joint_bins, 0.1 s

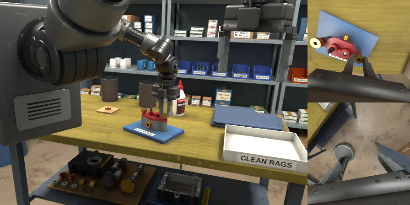R joints 5 134 7 122 -72 43 130, 329 -481 1347, 0 0 -100, 0 -100 0, 110. L joints 105 -15 -140 58 -48 39 -172, 619 -3 1073, 0 0 -100, 28 -96 0, 25. Torso joints 888. Camera -161 -701 1422, 68 67 -28, 71 -71 3

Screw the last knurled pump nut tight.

128 128 128 128 128 128 128 255 128 128 128 128 128 129 127 82 128
